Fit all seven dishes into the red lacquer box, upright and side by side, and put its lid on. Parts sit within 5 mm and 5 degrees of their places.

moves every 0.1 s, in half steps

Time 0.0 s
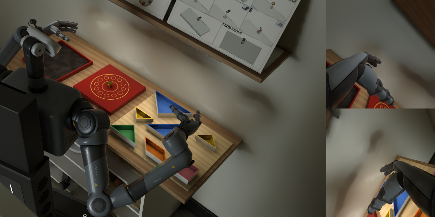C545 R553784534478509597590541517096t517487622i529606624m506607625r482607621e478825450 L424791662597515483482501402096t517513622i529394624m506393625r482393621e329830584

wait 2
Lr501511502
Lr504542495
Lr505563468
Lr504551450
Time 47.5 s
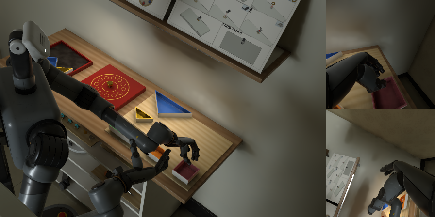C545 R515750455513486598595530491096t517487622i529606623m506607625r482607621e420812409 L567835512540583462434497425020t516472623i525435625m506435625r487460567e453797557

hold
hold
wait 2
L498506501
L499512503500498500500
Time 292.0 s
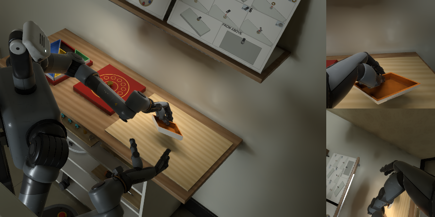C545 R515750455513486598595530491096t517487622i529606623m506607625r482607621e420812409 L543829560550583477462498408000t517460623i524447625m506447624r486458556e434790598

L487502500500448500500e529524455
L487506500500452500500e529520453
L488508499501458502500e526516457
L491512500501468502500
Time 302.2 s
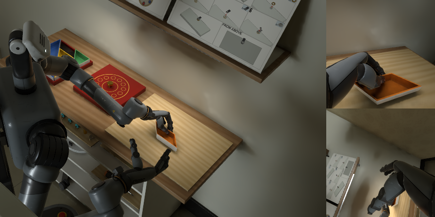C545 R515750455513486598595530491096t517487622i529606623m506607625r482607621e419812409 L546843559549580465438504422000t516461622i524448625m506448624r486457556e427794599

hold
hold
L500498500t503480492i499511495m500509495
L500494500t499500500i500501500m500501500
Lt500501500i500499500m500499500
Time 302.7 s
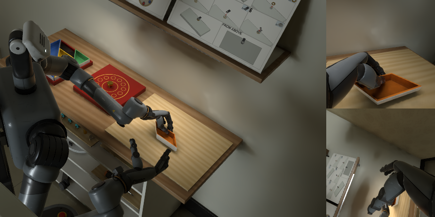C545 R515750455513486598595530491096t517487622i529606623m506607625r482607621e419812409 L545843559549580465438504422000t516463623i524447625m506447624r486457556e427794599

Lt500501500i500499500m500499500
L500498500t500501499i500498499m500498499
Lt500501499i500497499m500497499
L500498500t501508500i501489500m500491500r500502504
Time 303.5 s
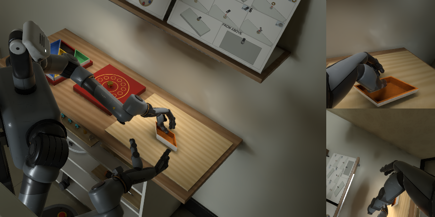C545 R515750455513486598595530491096t517487622i529606623m506607625r482607621e420812409 L545838559548580464437503422020t517472623i525435624m506435624r487459563e428792600

L500468500499504507500r500501504
L499476498500506509500
L500484500499504507500
L500494500498502505500r500500501
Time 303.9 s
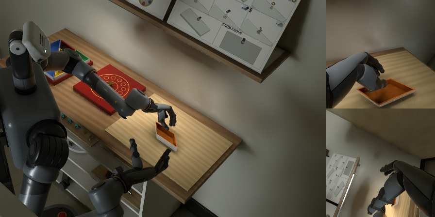C545 R515750455513486598595530491096t517487622i529606623m506607625r482607621e420812409 L545834559542582462435499424020t517472623i525435624m506435625r487459566e429788603

L500502500500502504500
hold
hold
hold
L500504500
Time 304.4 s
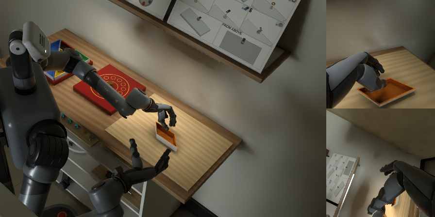C545 R515750455513486598595530491096t517487622i529606623m506607625r482607621e420812409 L545834559541583462434498425020t517472623i525435624m506435625r487459567e430787603

L500512500
L500522500
L500528500
L499530498
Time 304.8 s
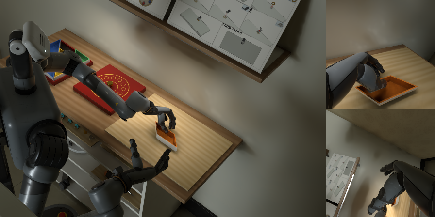C545 R515750455513486598595530491096t517487622i529606623m506607625r482607621e420812409 L545839559541583462434498425020t517472623i525435624m506435625r487459567e430789601

L499530498
L499524498
L500514500
L500506500
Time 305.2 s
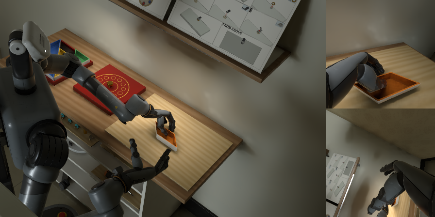C545 R515750455513486598595530491096t517487622i529606623m506607625r482607621e420812409 L545843559541583462434498425020t517472623i525435624m506435625r487459566e429791600

hold
hold
Lt500498500i500502500m500503500
Lt500496500i500504500m500505500
Lt500496500i500504500m500505500
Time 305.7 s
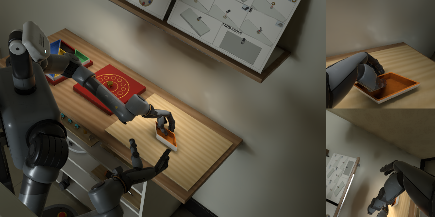C545 R515750455513486598595530491096t517487622i529606623m506607625r482607621e420812409 L545843559541583463434498425014t517469623i525438625m506439625r487459566e430791600

Lt500496500i500505500m500505500
Lt500496500i500505500m500505500
Lt500496500i500505500m500505500
Lt500496500i500505500m500505500
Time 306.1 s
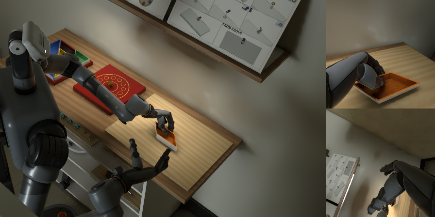C545 R515750455513486598595530491096t517487622i529606623m506607625r482607621e420812409 L545843559541583463434498425004t517464623i524443625m506444625r487459566e430791600

Lt500496500i500505500m500500499
Lt500496500i500500499m500499499
L499504498500500500500t500500499i500502499m500502499
Lt501485494i499509496m500510496r500500499
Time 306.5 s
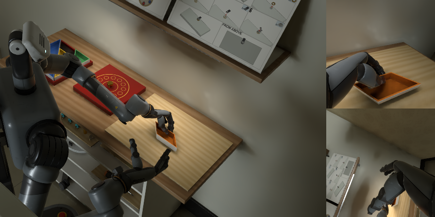C545 R515750455513486598595530491096t517487622i529606623m506607625r482607621e420812409 L545843559541584463434498425001t517462623i524445624m506445624r487459566e430791600

Lt504471486i499517493m500516492r500500497
Lt506462479i498521490m500520489
L498498501r500500497e502494504
L498488501m500518489r500500497e503490505
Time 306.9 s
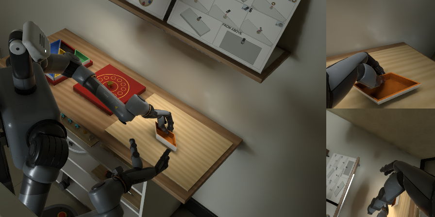C545 R515750455513486598595530491096t517487622i529606623m506607625r482607621e420812409 L545843559541584463434498425000t516460623i524447624m506447624r487459562e430791600

L500474500t506466481i498519491m500517490e502488508
L500462500500498500500t505472486i499515493m500514492r500500497e503484510
L498454501500494500500t504474488i499514494m500513493
L497450499500490500500t505470485i499516493m500515492r500499497
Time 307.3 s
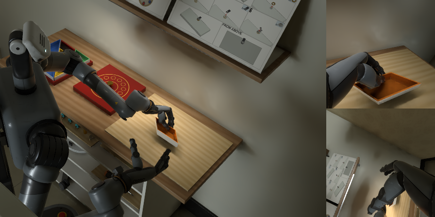C545 R515750455513486598595530491096t517487622i529606623m506607625r482607621e420812409 L545835559542583464437498423000t517460623i524446624m506447624r487459559e430788602

L494456501500480500500t506467482i499518491m500517490
L492466502500470500500t506464479i498521490m500519489r500499498
L488480499500460500500r500499499e518512478
L488492499498454501500r500499499e525518468
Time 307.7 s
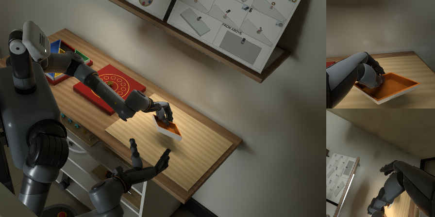C545 R515750455513486598595530491096t517487622i529606623m506607625r482607621e420812409 L543829560549583475457498410000t516460623i524447625m506447624r486458557e432789600

L488496499500450500500m500518488e528522460
L487500500500448500500e531522454
L488504499500452500500e529520455
L490510498500458500500e526518457
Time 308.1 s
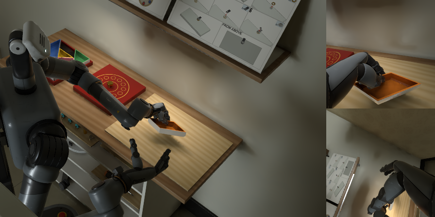C545 R515750455513487598595530491096t517487622i529606623m506607625r482607621e420812409 L541829560555583493492498400000t516460623i524447625m506447624r486457556e438793591

L493512499500468500500e520514464
L496510500500478500500e514508473
L496510500500486500500e508506485
L496508500
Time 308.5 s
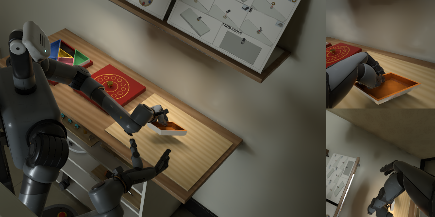C545 R515750455513487598595530491096t517487622i529606623m506607625r482607621e420812409 L540832561555583502507498400000t516460623i524447625m506447624r486457556e441796585

L499504498
L500502500
L500500500
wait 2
L500504500
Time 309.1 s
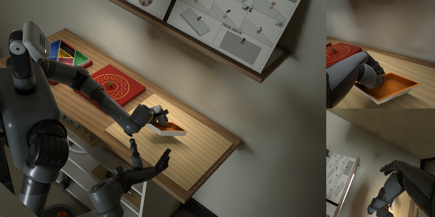C545 R515750455513487598595530491096t517487622i529606623m506607625r482607621e420812409 L540832561555583502507498400000t516460623i524447625m506447624r486457556e441796585

L500510500502500499500
L500520500505500497500
L500530500507498497500
L499534498507498497500
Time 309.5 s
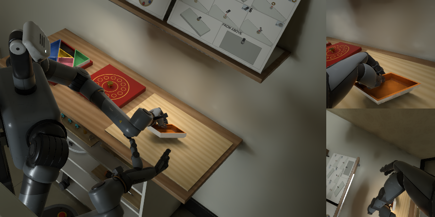C545 R515750455513486598595530491096t517487622i529606623m506607625r482607621e420812409 L540837561556583505507501400000t516460623i524447625m506447624r486457556e441797584

L499534498507500497500
L497528499505500497500
L498520501
L500514500
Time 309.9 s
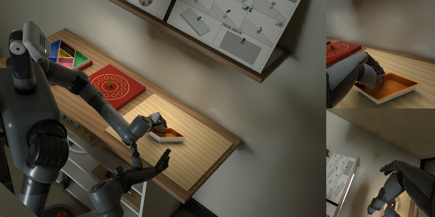C545 R515750455513487598595530491096t517487622i529606623m506607625r482607621e420812409 L540843561558581508508505400000t516460623i524447625m506447624r486457556e441799582

L500508500
hold
Lt507464479
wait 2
L500498500t503481492i499511495m500510495
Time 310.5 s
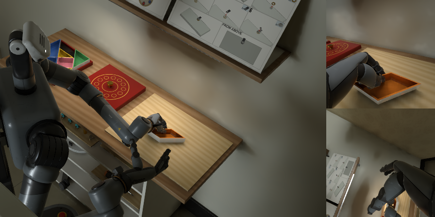C545 R515750455513486598595530491096t517487622i529606623m506607625r482607621e420812409 L540843561558581508508505400000t517460623i524447625m506447624r486457556e441799581

L500494500t499500500i500501500m500501500
Lt500501500i500499500m500499500
L500496500t500501500i500498500m500498500
Lt500500499i500498499m500498499
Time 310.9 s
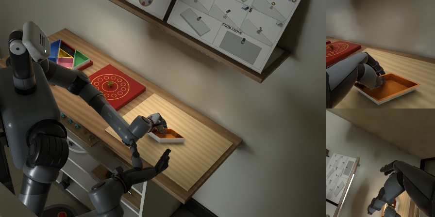C545 R515750455513486598595530491096t517487622i529606623m506607625r482607621e420812409 L540843561558581508508505400002t516464623i524445625m506445624r486457556e441799581

Lt500501500i500497500m500498500
L500498500t500508500i501491500m500492500r500501504
L500494500t500509500i501491500m500491500r500501505
L498482501t500506500m500493500r500501505e503490507
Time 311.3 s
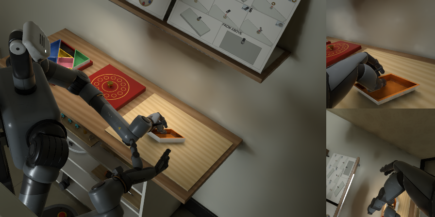C545 R515750455513486598595530491096t517487622i529606623m506607625r482607621e420812409 L540842561558581508508505400017t516470623i525436624m506437624r487458560e441799582

L498472501498500501500r500501505e503488512
L500468500496500502500r500501505e503490510
L500468500493502503500r500501504
L500476500493502503500
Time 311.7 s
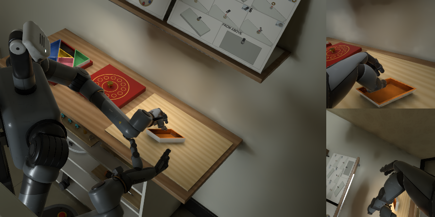C545 R515750455513486598595530491096t517487622i529606623m506607625r482607621e420812409 L540835560557582505507501400020t516471623i525435624m506435624r487460566e441797584

L500486500493500503500
L501496502495500503500
L500502500496500502500
hold
